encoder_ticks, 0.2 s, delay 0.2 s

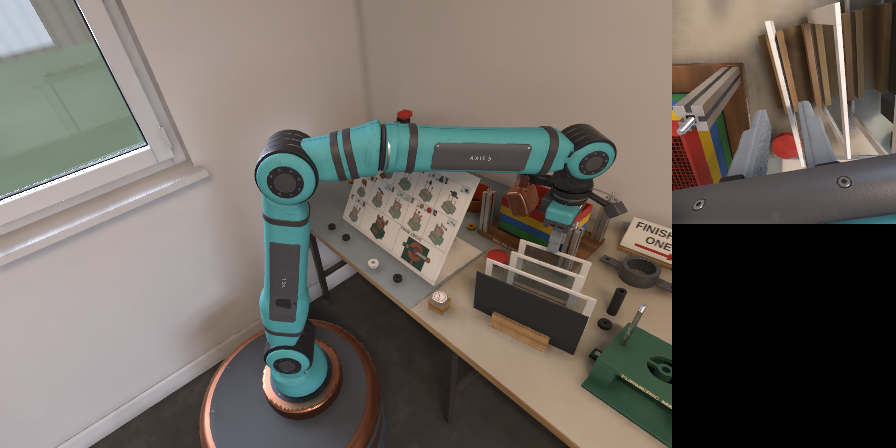R joints 33 8 91 0 81 -140, 634 -370 154, 0 0 -100, -96 -29 0, 26. Base. Camera -32 -697 754, 33 73 -60, 85 -51 -15
2422,2142,3080,2049,2967,458,26,0,0,2048

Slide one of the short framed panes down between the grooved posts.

2423,2145,3110,2049,2935,457,26,0,0,2048
